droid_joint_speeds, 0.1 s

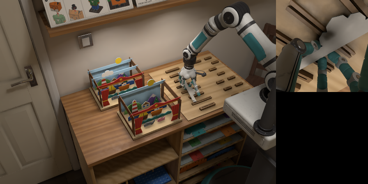R joints -13 50 99 0 31 -63, 586 122 31, 0 0 -100, 24 97 0, 21, tips 0 -17 148, 113 -37 129, 11 15 148, -10 15 148, -112 -36 130. Torso joints 743. Base. Camera -556 977 1213, 69 -31 -66, -44 -90 -3

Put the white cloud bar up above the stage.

[0.00, 0.00, 0.00, 0.00, 0.00, 0.00, 0.96, 0.000, 0.033, -0.015, 0.000, 0.000, 0.000, -0.022, -0.031, -0.020, 0.004, 0.000, -0.019, 0.017, 0.005, 0.012, 0.000, 0.000, 0.000, 0.00]
